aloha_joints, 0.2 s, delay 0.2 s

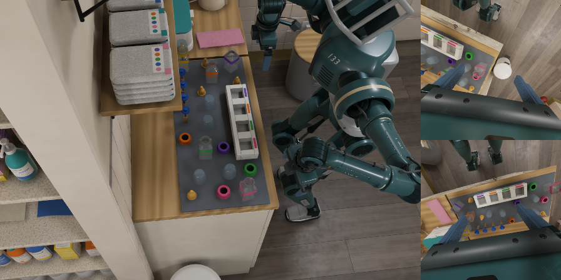R joints 112 7 -67 87 -67 115 -90, 352 21 1228, 0 0 -100, 0 100 0, 110. L joints 35 104 -13 110 119 -101 31, 313 422 1134, 5 -20 -98, -18 96 -20, 110. Torso joints 400. Base. Camera 627 984 2290, -6 -52 -85, -100 9 1
[0.617, 1.810, -0.225, 1.927, 2.085, -1.762, 0.541, 1.00, 1.963, 0.119, -1.166, 1.517, -1.165, 2.009, -1.570, 1.00, 0.400, 0.000, 0.000, 0.000]

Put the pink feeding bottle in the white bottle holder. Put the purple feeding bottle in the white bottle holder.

[0.880, 1.692, -0.506, 1.892, 2.055, -1.763, 0.576, 1.00, 1.964, 0.118, -1.165, 1.514, -1.164, 2.011, -1.571, 1.00, 0.400, 0.000, 0.000, 0.000]
